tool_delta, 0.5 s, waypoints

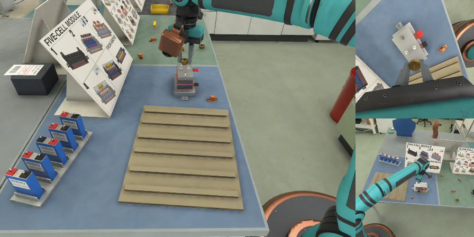R 34 405 799, 0 100 -1, 95 0 -31, 27. Base. Camera 541, 1 65 76, 100 -2 0

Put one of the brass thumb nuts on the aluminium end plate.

R489506524500501490488 B501501500
